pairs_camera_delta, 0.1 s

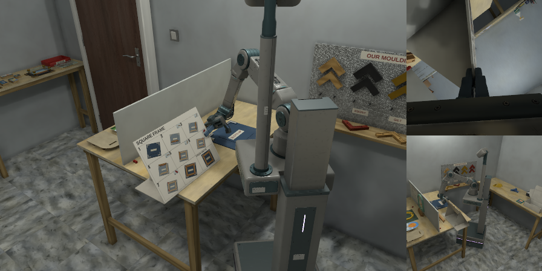R 11 -6 1693, -51 59 -63, 67 -20 -72, 3. Base. Camera 972, -4 -87 -50

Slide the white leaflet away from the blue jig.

position x=-12 y=+7 z=-14 rotation rx=-0.5 ry=-0.3 rz=-0.1 grip=-3 | base forward=+0 left=+0 turn_left=+0.0
